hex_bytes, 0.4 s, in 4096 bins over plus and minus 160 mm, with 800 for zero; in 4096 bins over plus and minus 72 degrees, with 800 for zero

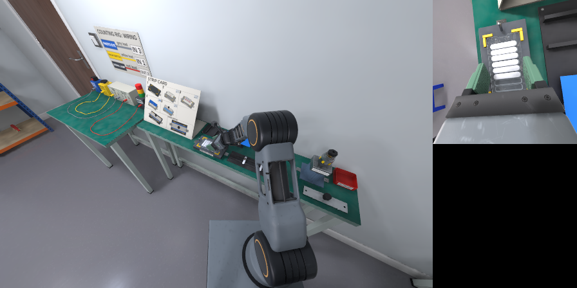R -22 619 563, -65 68 34, 47 0 88, 64. Base. Camera 667, 0 74 67, 100 0 0

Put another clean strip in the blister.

8188027297F680080A507800800800
